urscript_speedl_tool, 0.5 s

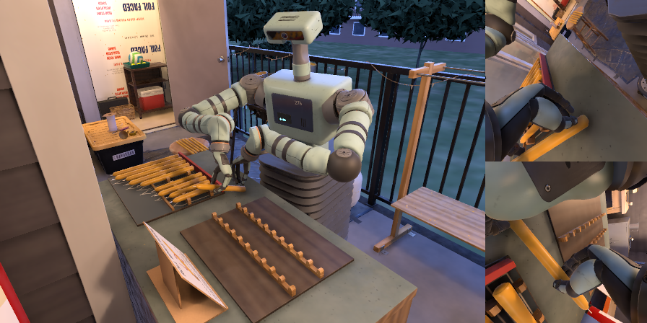R -114 537 918, -52 85 -8, 59 29 -76, 15, tips 14 25 104, 16 53 105, 4 53 105. L -32 569 1006, -7 98 -19, 72 -8 -69, 6, tips 13 -30 104, 18 -49 105, 4 -49 105. Base. Camera 1468, -2 44 90, 100 4 0

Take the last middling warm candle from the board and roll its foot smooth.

speedl(in_tool([-0.003, 0.008, -0.005, 0.50, 0.01, -0.01]), a=5) # right
rq_move(254) # right
set_thumb([0.000, 0.000, 0.000]) # right
set_index([0.000, 0.000, 0.000]) # right
set_middle([0.000, 0.000, 0.000]) # right
speedl(in_tool([-0.009, 0.024, 0.025, 0.47, -0.01, 0.15]), a=5) # left
rq_move(235) # left
set_thumb([0.000, 0.000, 0.000]) # left
set_index([0.000, 0.000, 0.000]) # left
set_middle([0.000, 0.000, 0.000]) # left
set_base([0.000, 0.000, 0.000])
